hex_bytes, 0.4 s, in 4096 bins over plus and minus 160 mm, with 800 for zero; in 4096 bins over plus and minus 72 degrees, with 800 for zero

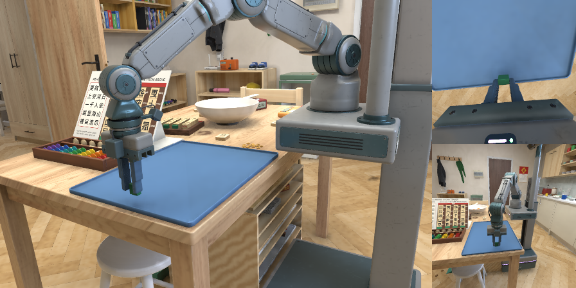R -199 282 665, -1 100 0, 84 1 -54, 23. Base. Camera 334, -1 28 96, 100 5 0

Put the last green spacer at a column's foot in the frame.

A187C76848018007E4E18800800800
